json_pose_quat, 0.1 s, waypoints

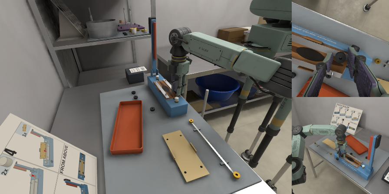R 605 53 906, 0 0 -100, -60 80 0, 34. Base. Camera 749 674 1281, 2 -84 -55, -100 2 -6
{"arm": {"position": [0.605, 0.053, 0.906], "rotation": [0.001, -0.316, 0.949, 0.000], "gripper": 0.034}, "base": [0.000, 0.000, 0.000]}

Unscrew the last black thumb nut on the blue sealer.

{"arm": {"position": [0.606, 0.052, 0.907], "rotation": [0.001, -0.127, 0.992, -0.001], "gripper": 0.000}}
